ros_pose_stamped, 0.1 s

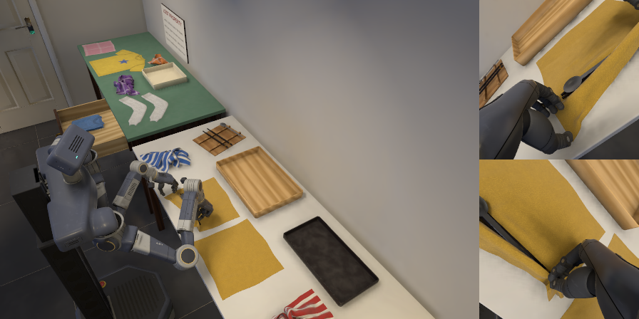R 472 -108 854, -42 -6 -91, 90 13 -42, 0, tips 15 40 126, 24 46 124, 7 51 127, -10 43 56, -22 42 51. L 412 133 840, 0 0 -100, -100 9 0, 39, tips 15 -19 125, 21 -73 126, 4 -74 125, -13 -74 122, -28 -75 109. Base. Camera 112 -1120 2159, 38 65 -66, 87 -50 0
right_pose: {position: {x: 0.4723, y: -0.1077, z: 0.8541}, orientation: {x: -0.640, y: -0.737, z: 0.162, w: 0.141}}
right_gripper: {position: 0.0000}
right_thumb: {thumb_x: 0.0149, thumb_y: 0.0399, thumb_z: 0.1255}
right_index: {index_x: 0.0238, index_y: 0.0460, index_z: 0.1240}
right_middle: {middle_x: 0.0073, middle_y: 0.0513, middle_z: 0.1265}
right_ring: {ring_x: -0.0100, ring_y: 0.0434, ring_z: 0.0557}
right_little: {little_x: -0.0218, little_y: 0.0417, little_z: 0.0509}
left_pose: {position: {x: 0.4120, y: 0.1331, z: 0.8405}, orientation: {x: -0.676, y: 0.737, z: 0.001, w: 0.000}}
left_gripper: {position: 0.0389}
left_thumb: {thumb_x: 0.0150, thumb_y: -0.0194, thumb_z: 0.1246}
left_index: {index_x: 0.0208, index_y: -0.0727, index_z: 0.1256}
left_middle: {middle_x: 0.0041, middle_y: -0.0739, middle_z: 0.1253}
left_ring: {ring_x: -0.0126, ring_y: -0.0736, ring_z: 0.1217}
left_little: {little_x: -0.0279, little_y: -0.0754, little_z: 0.1091}
base: {forward: 0.0000, left: 0.0000, turn_left: 0.000}

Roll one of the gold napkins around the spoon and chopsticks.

right_pose: {position: {x: 0.4722, y: -0.1078, z: 0.8541}, orientation: {x: -0.640, y: -0.737, z: 0.162, w: 0.141}}
right_thumb: {thumb_x: 0.0159, thumb_y: 0.0546, thumb_z: 0.1205}
right_index: {index_x: 0.0223, index_y: 0.0431, index_z: 0.1230}
right_middle: {middle_x: 0.0060, middle_y: 0.0435, middle_z: 0.1226}
right_ring: {ring_x: -0.0102, ring_y: 0.0437, ring_z: 0.0554}
right_little: {little_x: -0.0211, little_y: 0.0408, little_z: 0.0517}
left_pose: {position: {x: 0.4122, y: 0.1305, z: 0.8381}, orientation: {x: -0.682, y: 0.731, z: 0.002, w: 0.000}}
left_gripper: {position: 0.0348}
left_thumb: {thumb_x: 0.0150, thumb_y: -0.0214, thumb_z: 0.1246}
left_index: {index_x: 0.0208, index_y: -0.0717, index_z: 0.1256}
left_middle: {middle_x: 0.0041, middle_y: -0.0719, middle_z: 0.1253}
left_ring: {ring_x: -0.0126, ring_y: -0.0731, ring_z: 0.1218}
left_little: {little_x: -0.0278, little_y: -0.0751, little_z: 0.1091}
base: {forward: -0.0002, left: -0.0002, turn_left: 0.000}
